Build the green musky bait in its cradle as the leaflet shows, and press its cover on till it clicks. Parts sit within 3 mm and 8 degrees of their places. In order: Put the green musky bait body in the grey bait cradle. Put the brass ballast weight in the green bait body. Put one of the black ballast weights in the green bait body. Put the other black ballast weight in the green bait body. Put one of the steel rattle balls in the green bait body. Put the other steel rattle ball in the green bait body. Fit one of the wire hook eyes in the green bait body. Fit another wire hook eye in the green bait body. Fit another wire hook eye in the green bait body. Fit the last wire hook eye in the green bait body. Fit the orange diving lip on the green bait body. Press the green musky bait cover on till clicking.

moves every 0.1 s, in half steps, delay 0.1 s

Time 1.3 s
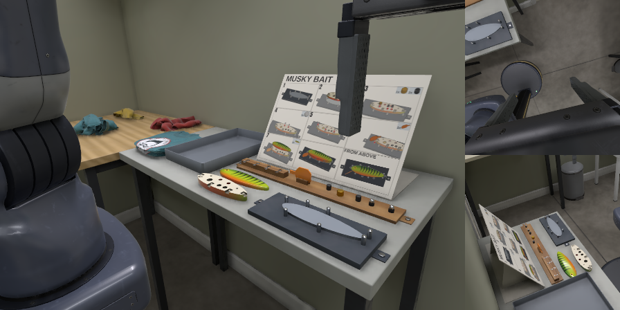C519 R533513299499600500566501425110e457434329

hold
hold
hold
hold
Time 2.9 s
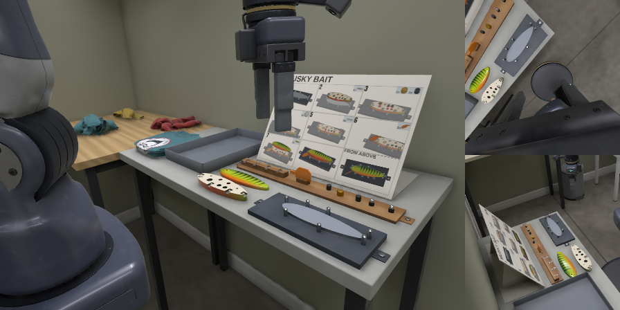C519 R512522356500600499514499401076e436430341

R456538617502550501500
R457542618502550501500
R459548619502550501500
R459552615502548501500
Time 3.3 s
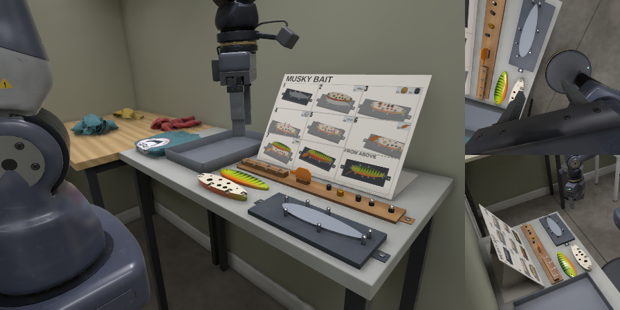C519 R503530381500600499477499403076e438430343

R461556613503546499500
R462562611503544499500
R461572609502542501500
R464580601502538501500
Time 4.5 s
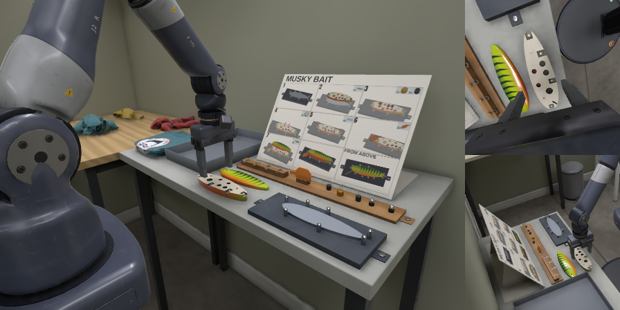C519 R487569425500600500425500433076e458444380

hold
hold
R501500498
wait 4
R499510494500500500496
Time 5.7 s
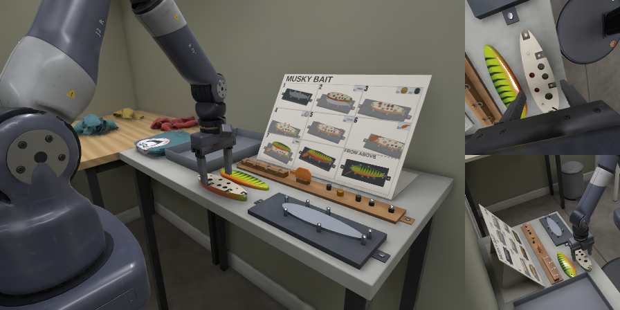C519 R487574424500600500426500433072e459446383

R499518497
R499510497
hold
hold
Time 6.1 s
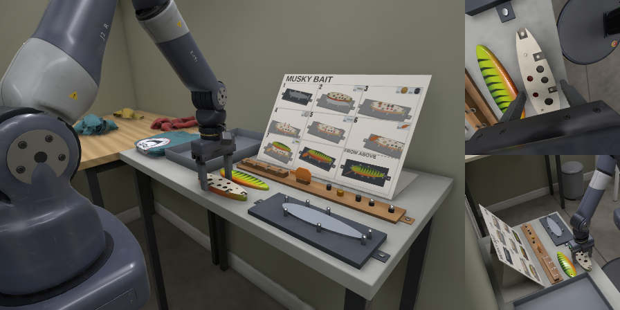C519 R487577424500600500426500433072e461448385

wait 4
R498496499
hold
hold
R501500498
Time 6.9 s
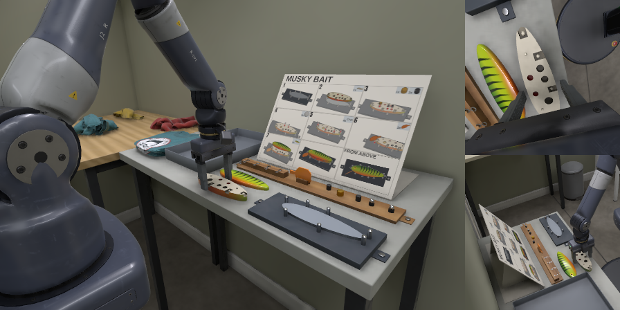C519 R487577424500600500426500433072e461447385

R501500498500502500478
hold
hold
hold
hold
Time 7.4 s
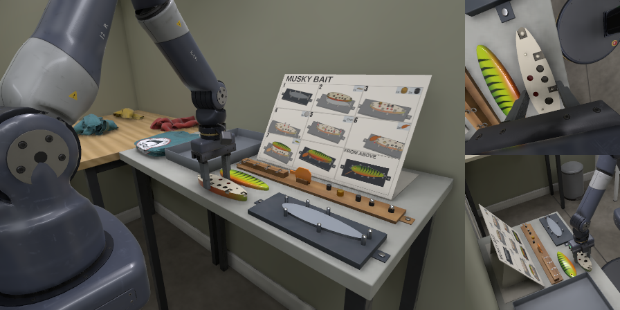C519 R487577424500600500425500434056e461448385

hold
R499498497500500500492
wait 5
R500492500
R502482497
R512472486
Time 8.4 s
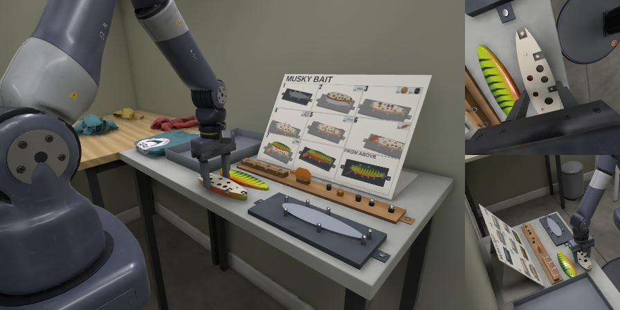C519 R487576424500600500425500434055e460447385

R526464472
R549462456
R567466439
R577474428
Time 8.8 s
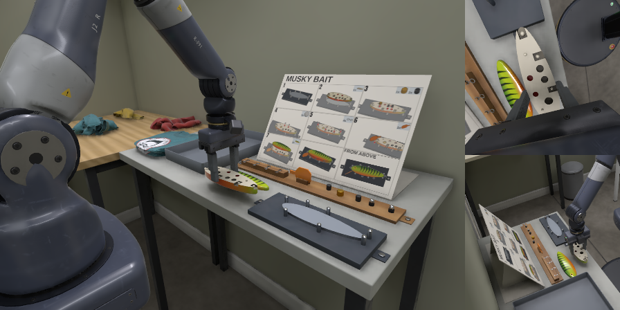C519 R495569417500600500425500434055e461444378

R579482428
R580488426
R582490425
R580494426
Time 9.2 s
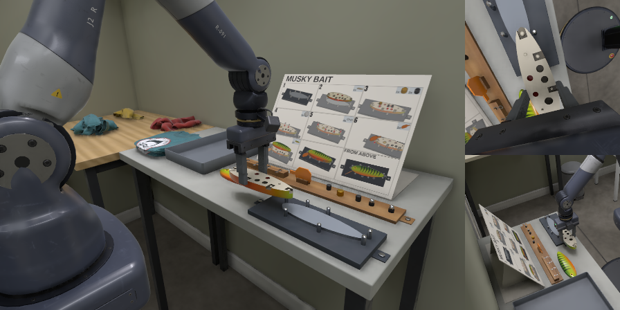C519 R512565401500600500425500434055e467442369

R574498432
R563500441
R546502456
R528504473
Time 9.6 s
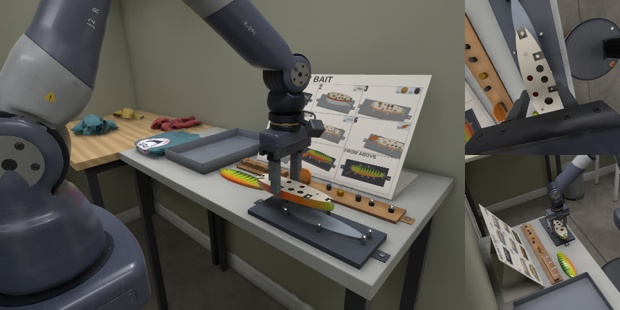C519 R527565387500600500425500434055e474444362

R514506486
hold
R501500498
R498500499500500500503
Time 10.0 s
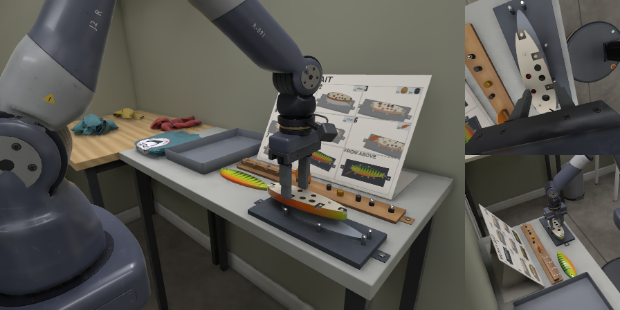C519 R530566385500600500425500434047e477445361

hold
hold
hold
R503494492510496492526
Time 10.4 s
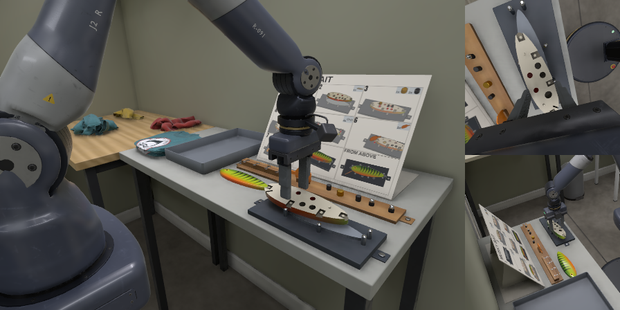C519 R530566385500600500425500434050e477445361

R508488488520494484500
R508488484531492479500
R509494487532490478500
R507500486521494483500
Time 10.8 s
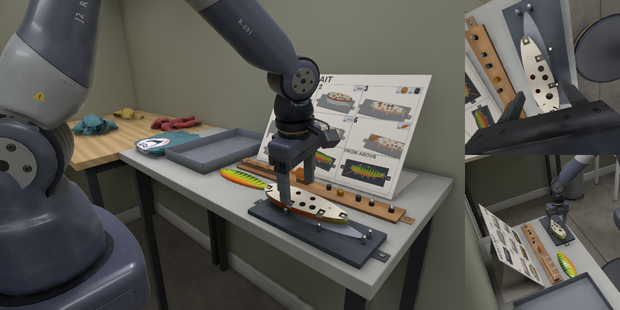C519 R531565383511598516429519432076e474442356

R504506491510496492500
R501504496
R501502498500500500500
hold
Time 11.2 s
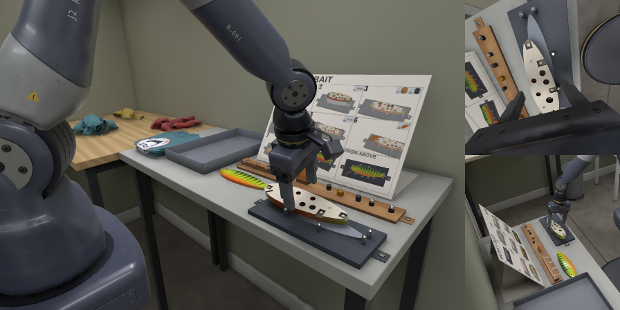C519 R532565381516596524432528432076e474441352

hold
R501506503500500500492
R502514504
R502518504499500502500
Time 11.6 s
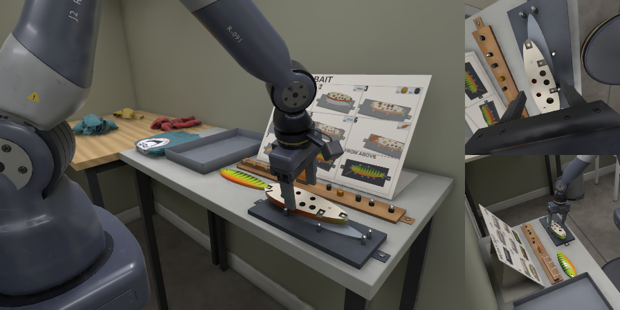C519 R532566381516596523432528432069e474442353

R501516503
R501512503499500502500
R501510503
hold
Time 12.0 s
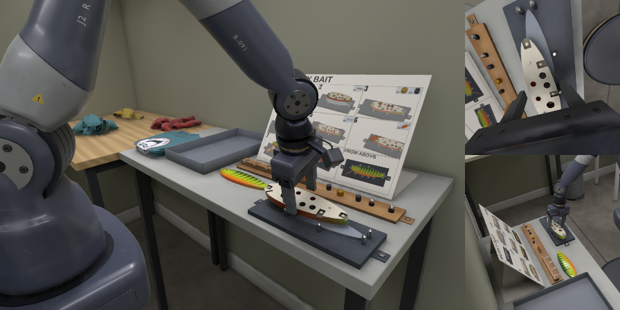C519 R533570382515596523432526432068e477444354

hold
hold
R498500499500500500482
hold
hold
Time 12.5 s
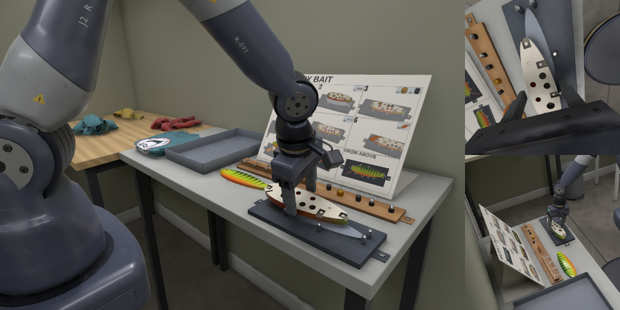C519 R533570382514596523432526432064e478444355

R501498498
hold
R500498500500500500493
hold
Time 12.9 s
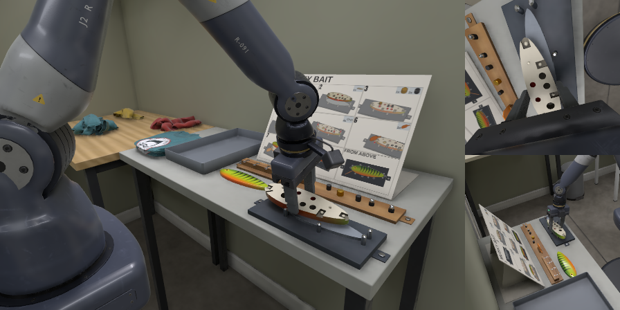C519 R533570382514596523432526432055e478444355

R500498500500500500504
hold
hold
R498500499
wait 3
R500484500
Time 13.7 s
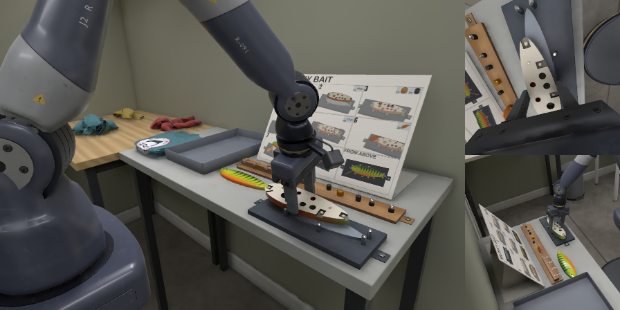C519 R533570382514596522432526432055e478444355

R498472499499500502500
R497474498489504509500
R495486497477508516500
R495492497472508517500
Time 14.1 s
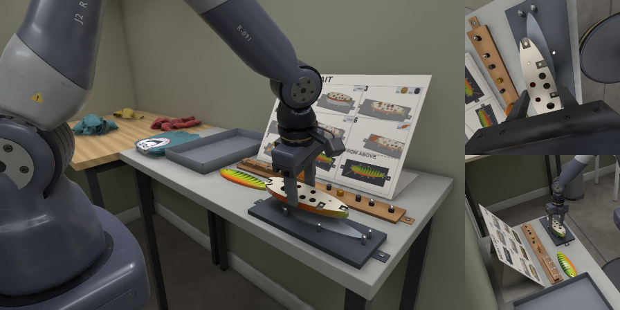C519 R532566382510598517430519432055e476443354

R495494497474508517500
R497498498483506511500
R499502502491504506500
hold
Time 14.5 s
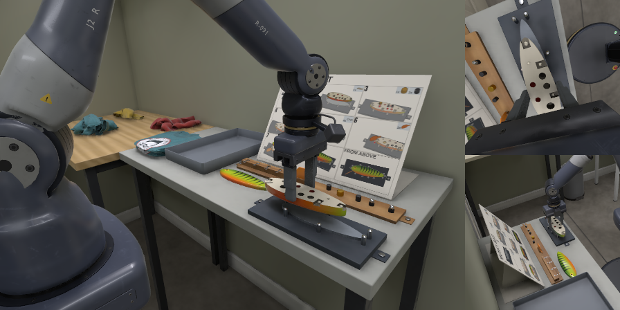C519 R532565382501600501425501434055e477445359

hold
hold
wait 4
R510502485
R524504471
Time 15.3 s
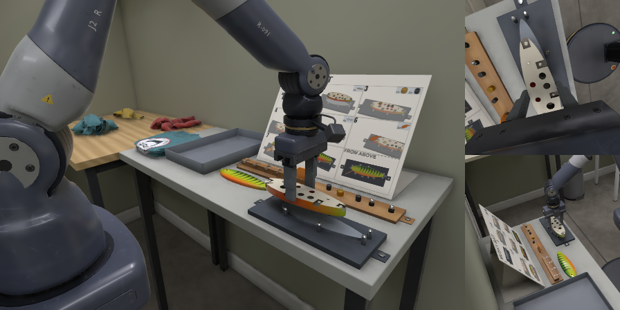C519 R532566382500600500425500434055e478445360

R533508462
R532508463
R519514474
R508518488
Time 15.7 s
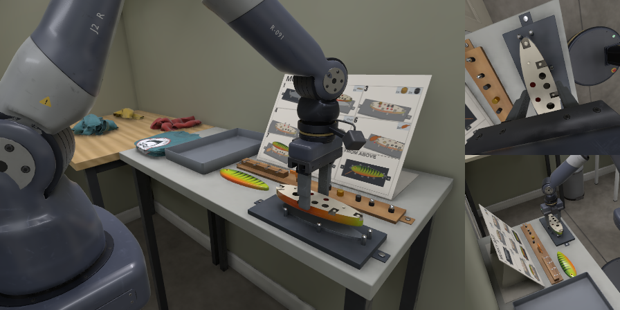C519 R538568375500600500425500434055e482448357

R501518498
R500516500
R500510500
hold
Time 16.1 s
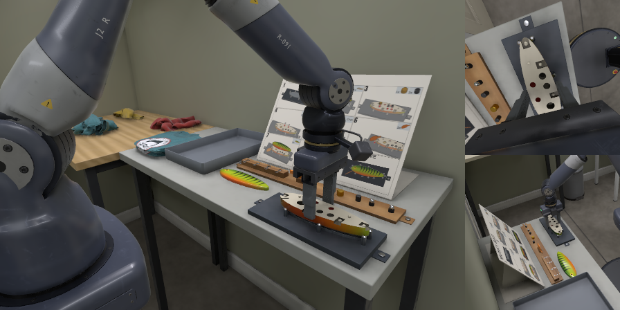C519 R539572374500600500425500434055e485450357

R498498499
hold
R498498499500498500513
hold
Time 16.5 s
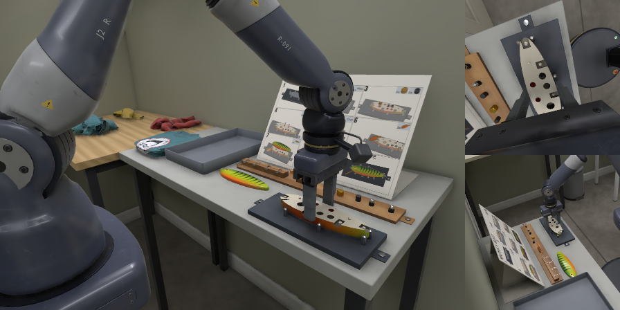C519 R539572374500600500425500434056e485450357

hold
hold
hold
R498488499
R502476501
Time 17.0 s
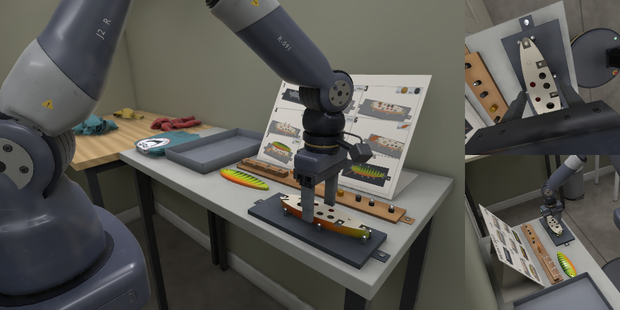C519 R539572374500600500425500434068e485450357

R515474517
R529478539
R547484563
R560490579
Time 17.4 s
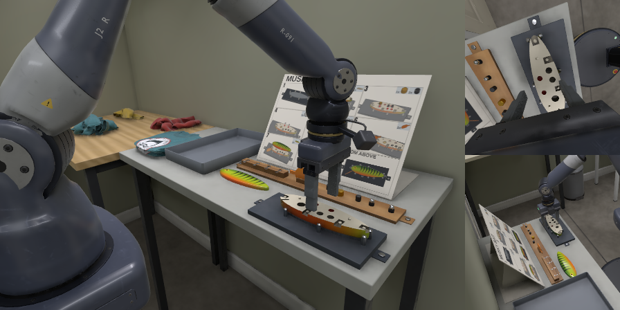C519 R542567378500600500425500434068e485450358

R563500583
R560508579
R547518560
R531522540
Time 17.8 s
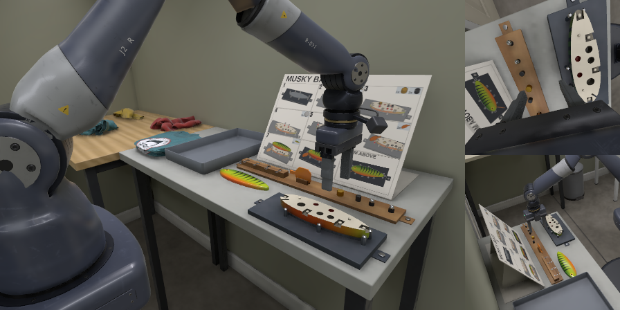C519 R556567395499600500425499434068e492460367

R514520519
R504516505
R498510499
hold
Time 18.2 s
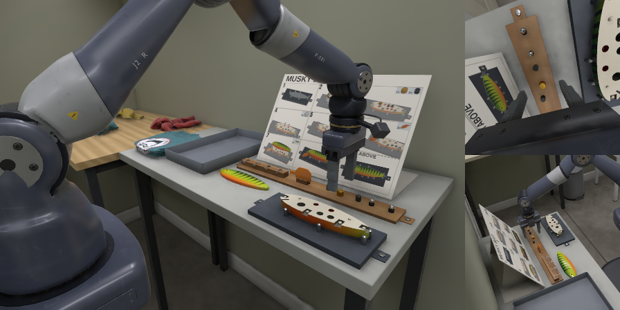C519 R560572401500600500425499434068e496466371

hold
hold
R498514499501500498460
R500528500501500498460
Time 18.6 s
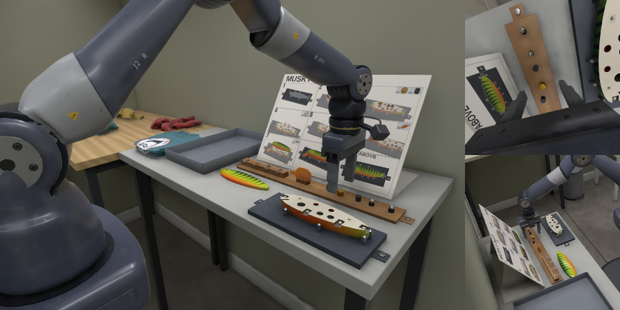C519 R560573401500600500425500434068e497466371

R498528499500500500463
R498520499
R498508499
hold
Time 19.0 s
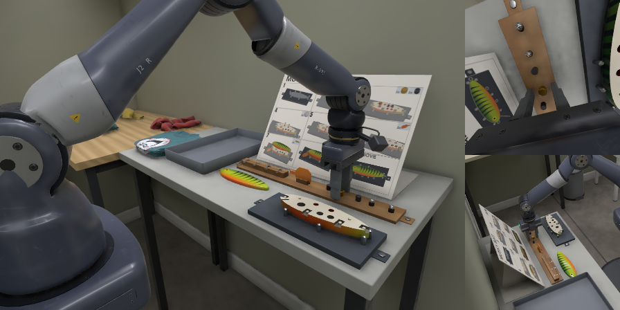C519 R560578401500600500425500434032e498468372

hold
R499500497
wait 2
R498490499
R499482497
R498484499
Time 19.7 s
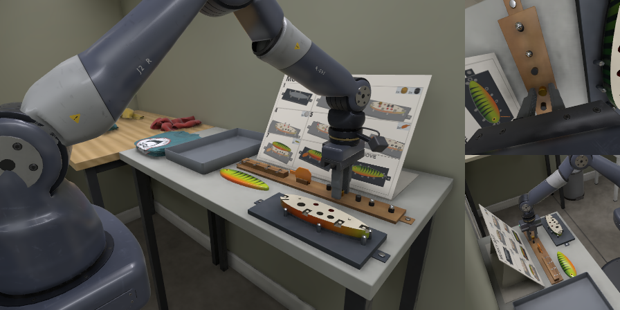C519 R560578401500600500425500434027e498468372

hold
hold
hold
R498498499500500500486
hold
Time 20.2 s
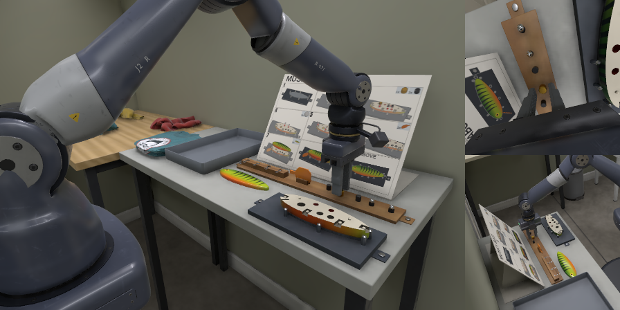C519 R560576401500600500425500434027e498467371

hold
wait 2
R499498497500500500497
hold
hold
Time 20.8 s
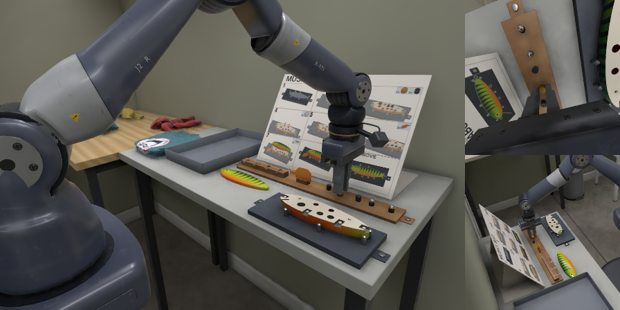C519 R560576401500600500425500434015e498468371

hold
R498488499
R495474497
R483462489
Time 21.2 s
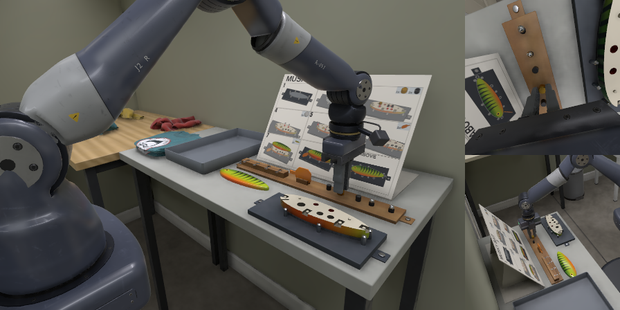C519 R560574401500600500425500434015e497467371

R469458477
R449458461
R431466449
R421476442
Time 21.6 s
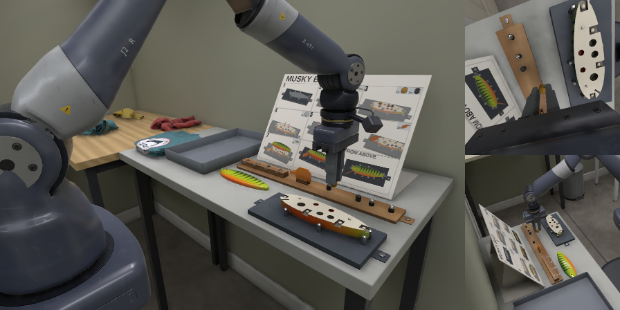C519 R552566395500600500425500434015e491458367

R420484440
R430494446
R441500456
R461508472
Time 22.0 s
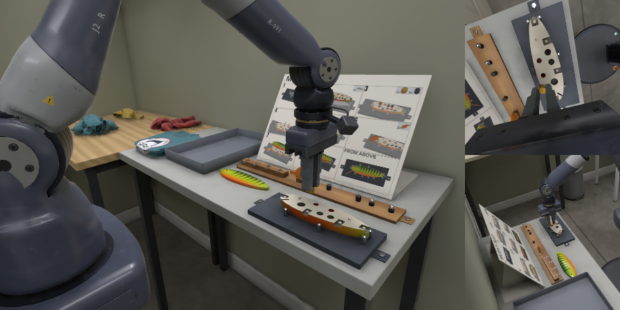C519 R536563383500600500425501434015e480447360

R478514483
R490518493
R497514498
R500508500
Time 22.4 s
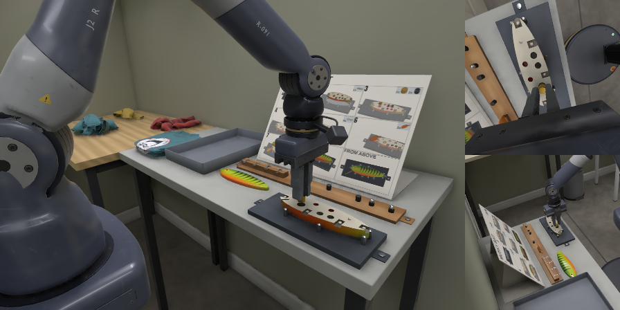C519 R532566380500600500425500434015e478445358

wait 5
R498500499
hold
hold
hold
hold
R500502500
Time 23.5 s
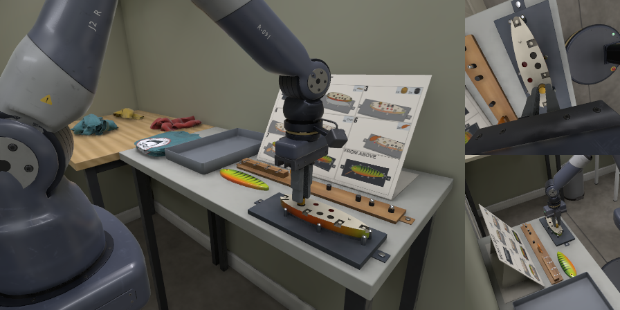C519 R532567380500600500425500434015e479446359

R500506500
R500508500
R498510499
R498510499
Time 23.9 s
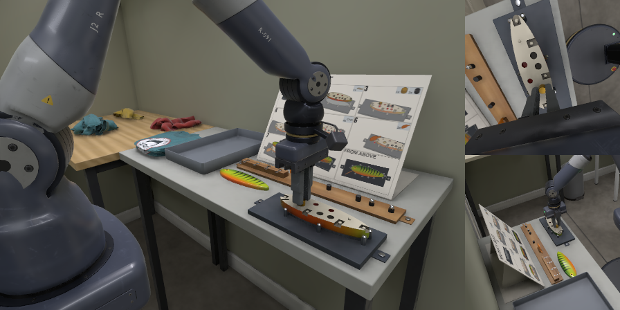C519 R532569380500600500425500434015e480446359

R498508499
hold
hold
hold
R501498498500500500508
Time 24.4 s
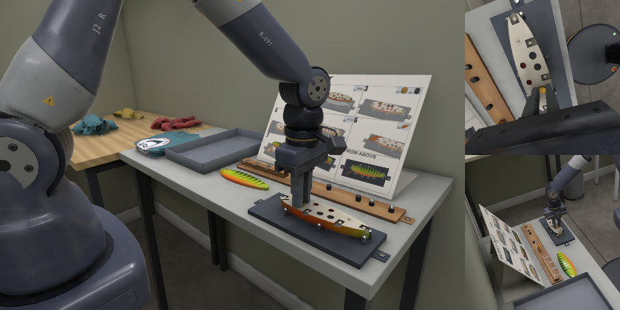C519 R532570380500600500425500434015e481447360

hold
R498500499
hold
R498492499
R498482499
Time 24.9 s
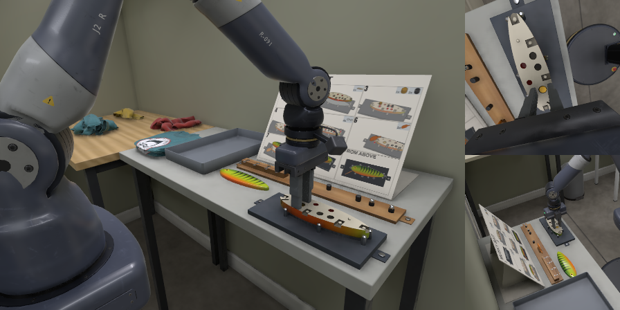C519 R532570380500600500425500434023e481447360

R507476507
R519478522
R534484542
R548492558
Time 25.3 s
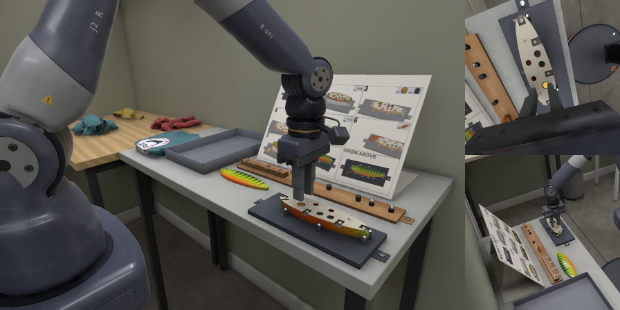C519 R534566382500600500425500434023e479446360

R557496569
R560500572
R559506570
R553512564
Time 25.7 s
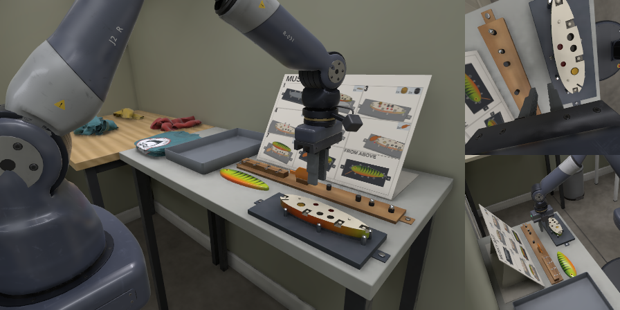C519 R546565396500600500425500434023e486454367

R542518552
R528522533
R517522518
R506518506
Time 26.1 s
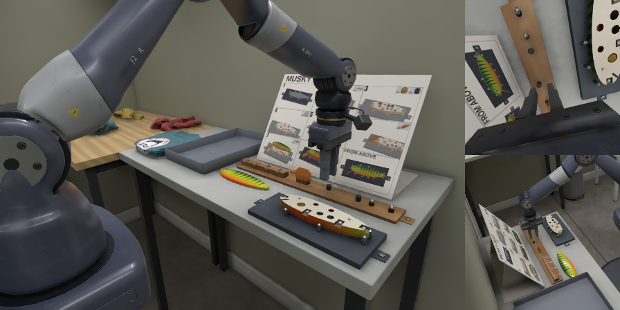C519 R555569408500600499425499434023e493464374

R500512500
hold
hold
hold
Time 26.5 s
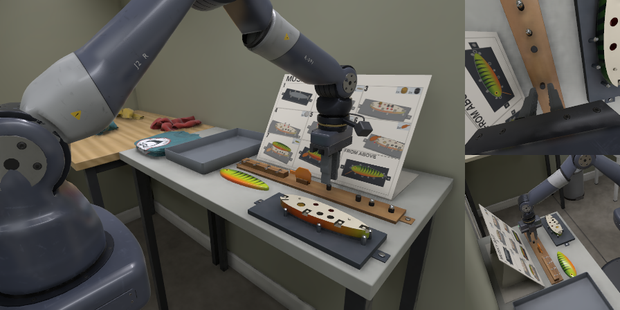C519 R556572409500600500425500434023e494466375

R498506499
R499514497
R499516497
R498512499
R498506499
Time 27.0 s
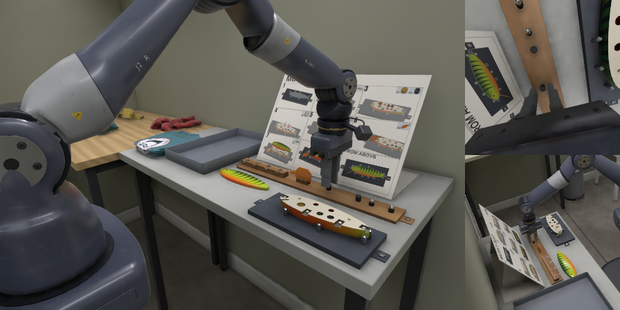C519 R556575408500600500425500434023e495467375

hold
hold
hold
R498498499501500498486
hold
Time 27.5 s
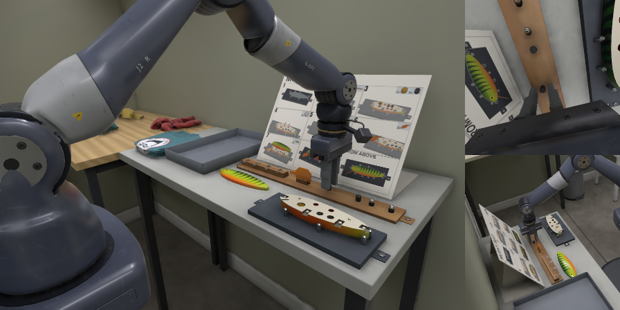C519 R556576408500600500425500434023e496468375

hold
hold
hold
hold
R498488499
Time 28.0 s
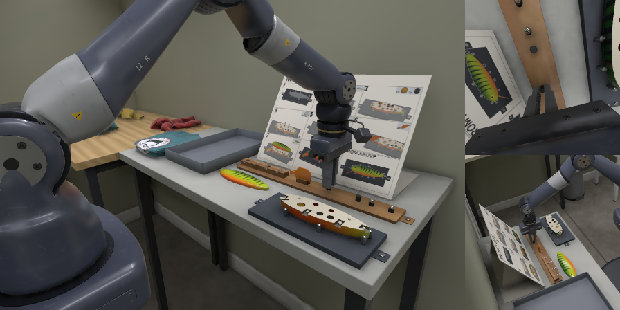C519 R556576408501600500425501434011e495467375

R496474495
R490462479
R482456459
R469458431
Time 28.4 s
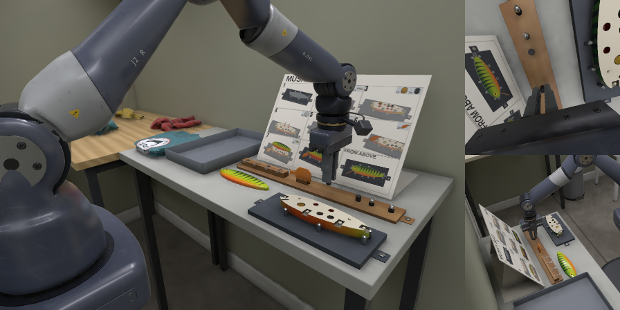C519 R555570406501600500425501434011e493464374

R459466410
R454476400
R454484400499500502500
R455492405
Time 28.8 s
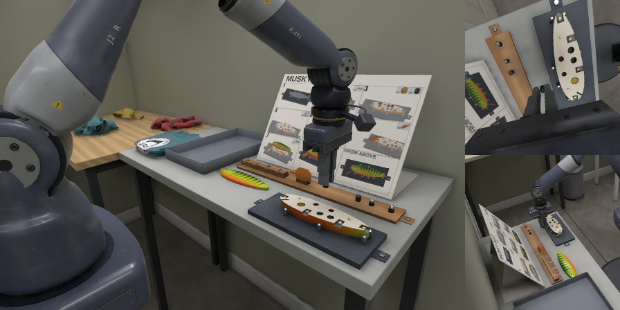C519 R546564387501600501425501434011e486452363

R462500417
R472508441
R484514466
R492518483
